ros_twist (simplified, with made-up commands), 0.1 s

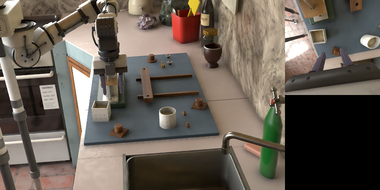R 577 -227 150, 0 1 -100, 100 0 0, 46. Base. Camera 641 -1421 767, 3 88 -48, 100 -6 -6

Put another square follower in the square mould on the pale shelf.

twist: {linear: {x: 0.019, y: -0.159, z: -0.128}, angular: {x: -0.01, y: 0.02, z: 0.00}}
gripper: {position: 0.046}
cmd_vel: {linear: {x: 0.000, y: 0.000}, angular: {z: 0.00}}
